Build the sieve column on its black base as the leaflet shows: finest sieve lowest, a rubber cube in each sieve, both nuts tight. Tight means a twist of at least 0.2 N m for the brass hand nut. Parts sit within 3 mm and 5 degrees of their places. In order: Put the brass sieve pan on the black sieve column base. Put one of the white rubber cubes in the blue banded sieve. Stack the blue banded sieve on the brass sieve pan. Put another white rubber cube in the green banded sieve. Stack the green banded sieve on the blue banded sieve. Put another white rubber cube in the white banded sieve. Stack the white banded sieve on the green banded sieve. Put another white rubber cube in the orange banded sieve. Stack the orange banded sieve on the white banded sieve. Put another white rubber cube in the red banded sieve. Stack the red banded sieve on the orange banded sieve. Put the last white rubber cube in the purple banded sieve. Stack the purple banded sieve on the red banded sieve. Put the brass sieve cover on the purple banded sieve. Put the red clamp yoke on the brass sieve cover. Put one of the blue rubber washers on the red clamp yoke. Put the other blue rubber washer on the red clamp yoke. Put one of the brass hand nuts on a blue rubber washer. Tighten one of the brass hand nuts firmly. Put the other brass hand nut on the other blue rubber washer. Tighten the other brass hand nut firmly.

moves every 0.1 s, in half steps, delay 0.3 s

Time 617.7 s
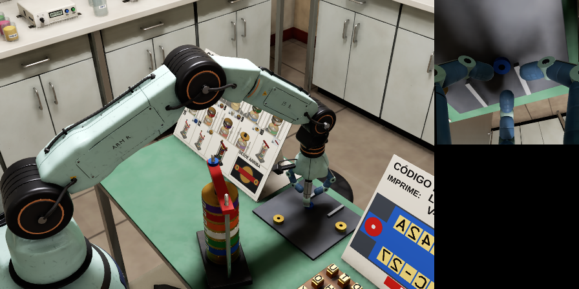C536 R552724488500600500524500597033t500476632i521512632m479512632e484614457

R501496499500484500500
R500498500
hold
hold
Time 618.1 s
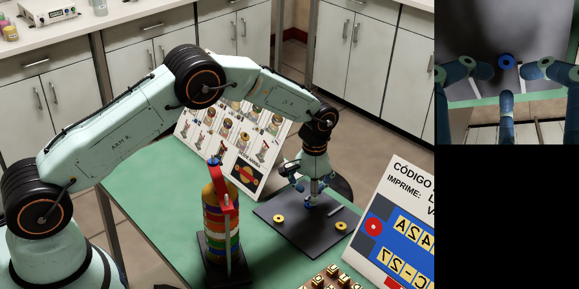C536 R553722487500600500501500600033t500476633i521512633m479512633e484614456

R500520500
R500536500
R500538500
R499528501
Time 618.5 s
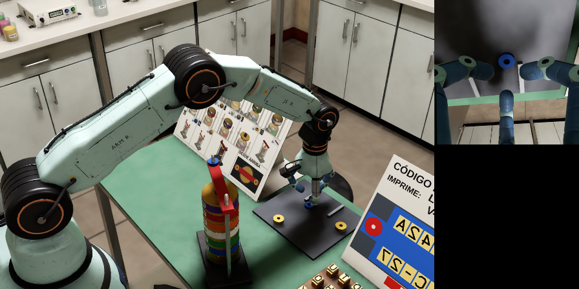C536 R553721487500600500499500600033t500476633i521512633m479512633e484613456

R499524501
R500520500
R500512500
R500504500
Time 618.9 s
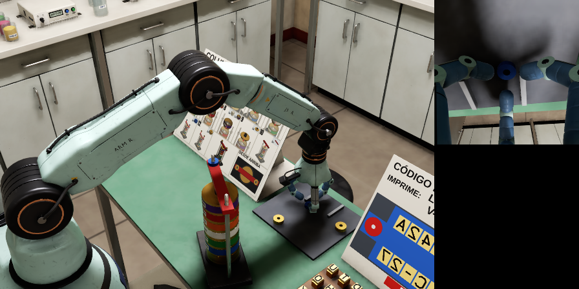C536 R553729487500600500500500600033t500476633i521512633m479512633e486617457

hold
Rt500505500i495497500m505498500
hold
Rt500505500i495497500m505497500
Rt500504500i495497500m505497500
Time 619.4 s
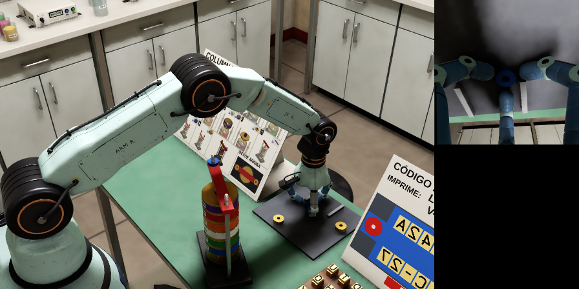C536 R553732487500600500500500600033t500476633i521512633m479512633e487619457

Rt500503500i495497500m505497500
Rt500504499i495497499m505497499
Rt500500498i498499498m502499498
Rt500502497i495497496m504497496
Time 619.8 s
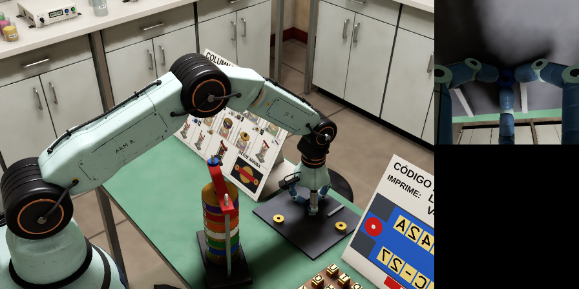C536 R553732487500600500500500600020t500482633i516509633m484509633e487619457

Rt500503498m505497496
hold
Rt500503499
hold
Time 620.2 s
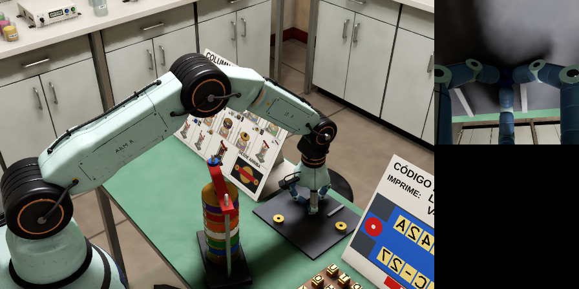C536 R553731487500600500500500600018t500482632i514508633m486508633e487619457

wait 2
R500496500
R500486500
R500468497
R497450494
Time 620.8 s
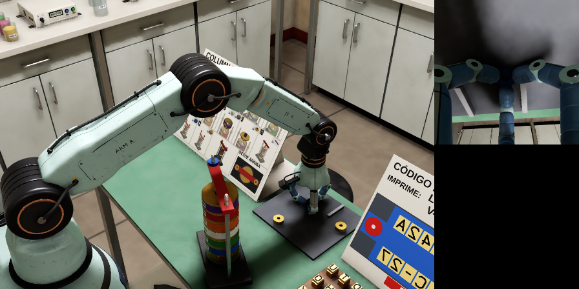C536 R553731487500600500500500600017t500482632i514508633m486508633e487619457

R484434482
R463428464
R448426448500502500500
R442426439t500504498i495497497m505497497
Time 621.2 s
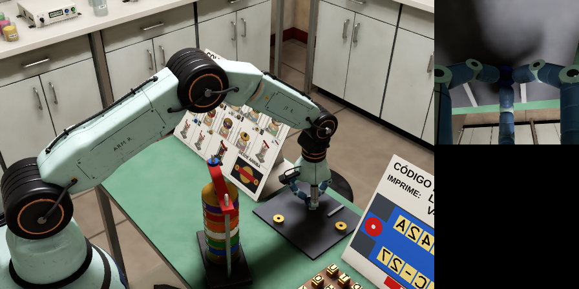C536 R552723486500600500500500600017t500482633i514508633m486508633e483611455

R442428439499502501500i494497496m506496496
R442430439i494496496
R440432438499502501500t500504497
R440432438499504501500
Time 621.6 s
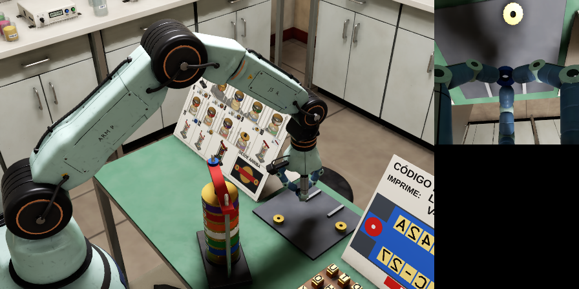C536 R543709476501600501501499600017t500482633i514508633m486508633e475596449

R439430437
R440430438
R442430439499502504500
R443428441
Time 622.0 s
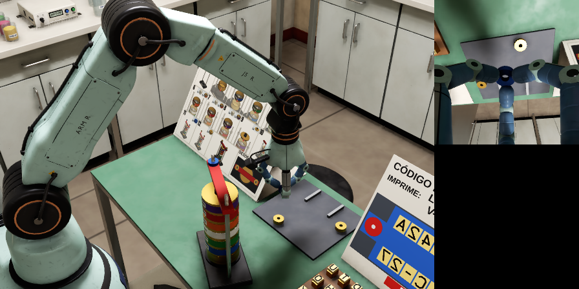C536 R529692461501600501503499600017t500482633i514507633m486508633e457577438

R443426441499504501500
R442428439
R442434439499502501500
R443442441499502501500
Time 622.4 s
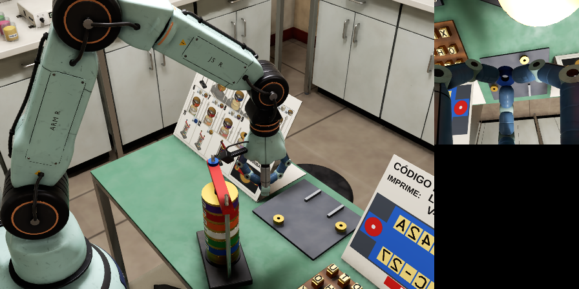C536 R516676448501600501504499600017t500482633i514507633m486508633e439568430

R448454448
R455464454497502503500
R469478469
R486490485
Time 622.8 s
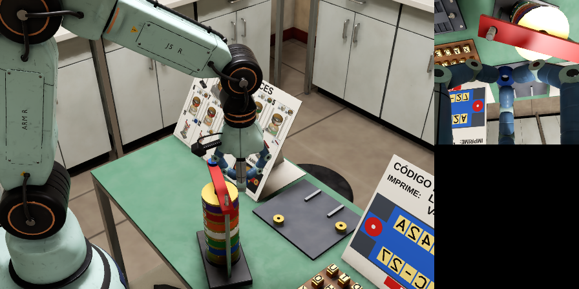C536 R504662435501600501506499600017t500482633i514507633m486508632e422563425

Rt500504498i495497497m504496497
Rt500503498i496498497
hold
R500508500m504497497
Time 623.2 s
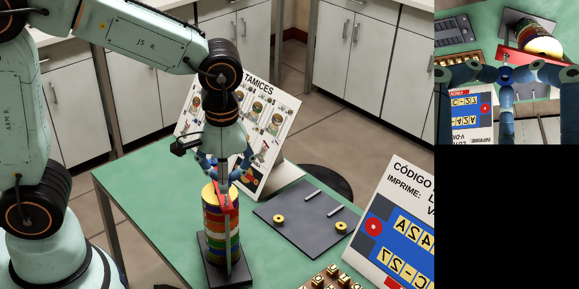C536 R498658429501600500506500600017t500482633i514507633m486508632e417562425

R501522501
R503530503
R501528501
R500522500
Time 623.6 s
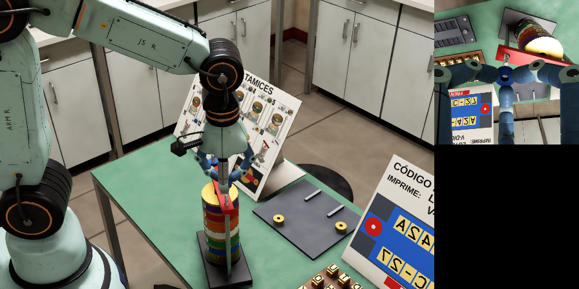C536 R499659429500600500506500600017t500482633i514507632m486507632e418563425

R499516501
R499510501
R500504500
hold
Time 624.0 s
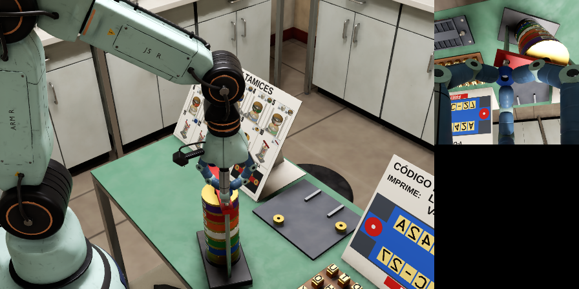C536 R499665430500600500506500600017t500482633i514507632m486507632e420563425

hold
R500512500
R500524500
R500526500
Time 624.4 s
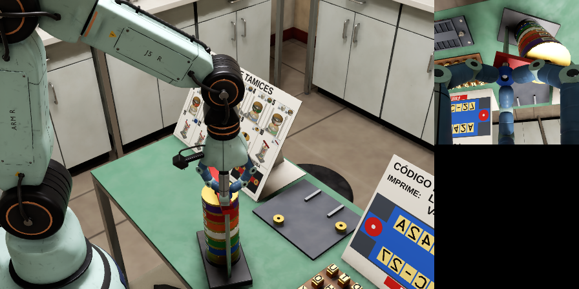C536 R499666430500600500506500600017t500482633i514507632m486507632e421563425

R500520500t500503499i497498499m503498498
R500512500t500501499i499499499m501499499
Rt500499500i501501500m499501500
Rt500496500i503502500m497502500
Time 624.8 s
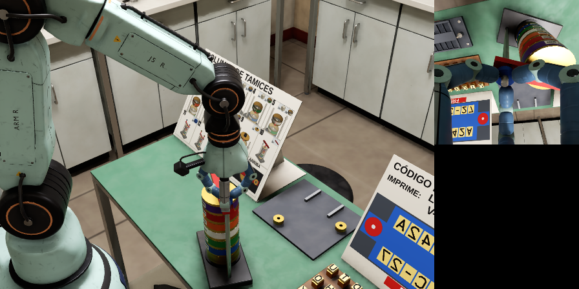C536 R499671430500600500506500600017t500482633i514507633m486507632e423563425

Rt500494500i505503500m495503500
Rt500494500i507504500m493504500
Rt500497500
hold
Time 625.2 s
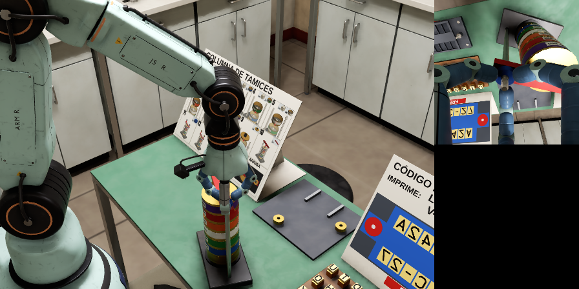C536 R499671430500600500506500600024t500478633i517509633m483509632e424563425

Ri501501500
hold
hold
hold
R500472500
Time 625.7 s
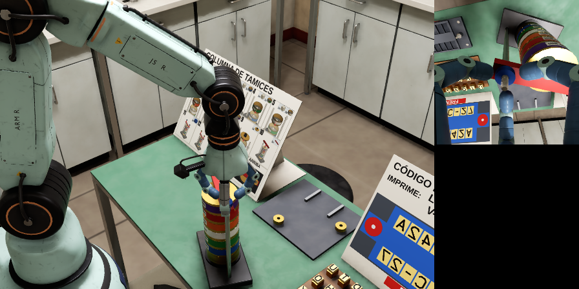C536 R499671430500600500506500600034t500475633i522512633m478512632e424563425

R506448505500498500500t500498500i502502500m498501500
R532464524500486500500
R562496542501474501500m499501500
R577520555501468501500
R575534560500466500500
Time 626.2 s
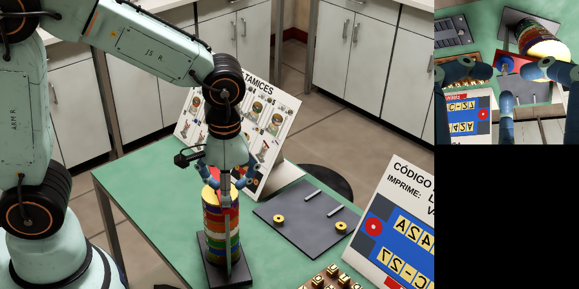C536 R501664432501600500502500600037t500474633i523513633m477513632e423563425

R564550560501466499500
R554562559501466499500
R544572559501468499500
R537580558501470499500
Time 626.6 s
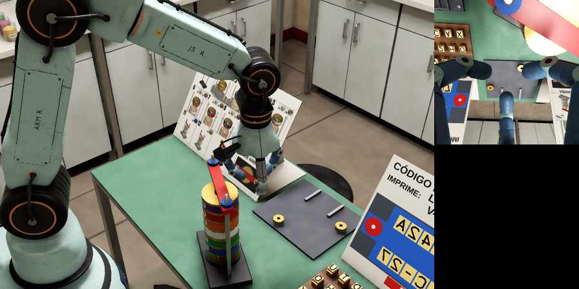C536 R515670443499600500480500598038t500473633i524514633m477513633e436566428

R531586555501468499500
R527590551501466499500
R522590547501466499500
R516592544501466499500
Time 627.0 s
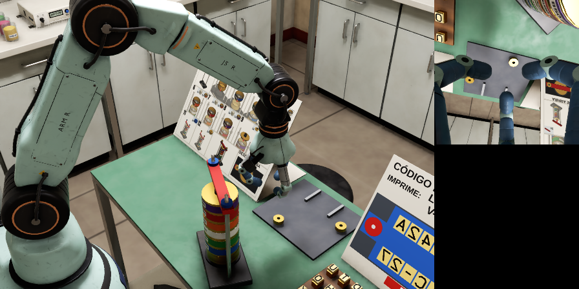C536 R524686455499600500458500591038t500473633i524514633m477513633e452574435

R515592543501466499500
R515590543501468499500
R513578539501472499500
R511560529500478497500
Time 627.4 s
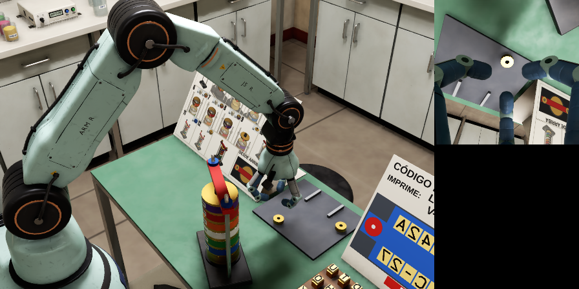C536 R529706466499600500436499577038t500473633i524514633m477513633e465584443

R507532517500488497500
R500510503501496499500
hold
hold
